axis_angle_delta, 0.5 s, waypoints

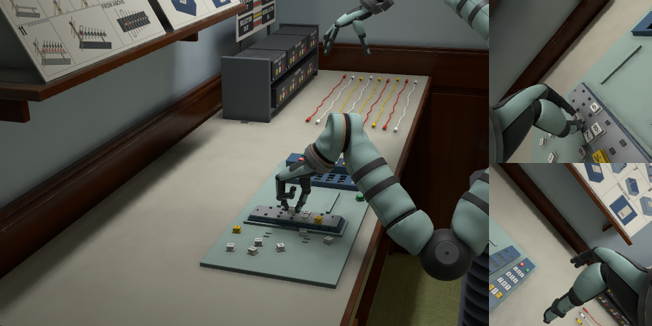R 517 -135 1095, 0 0 -100, 100 0 0, 81, tips 13 -10 103, 18 89 104, 3 90 105. L 560 264 855, 3 0 -100, -100 0 -3, 3, tips 13 -27 104, 13 -50 106, 6 -37 57. Base. Camera 284 1442 1429, 28 -89 -37, -96 -30 -2

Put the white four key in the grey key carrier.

right position: 0.0 0.0 0.0
left position: 0.1 0.0 -1.2; rotation: 0.00 0.03 -1.00 1.5; gripper: 0.0; thumb: 0.1 -0.6 -0.2; index: 0.1 0.6 -0.2; middle: 0.0 0.0 0.0
base: 0.0 0.0 0.0
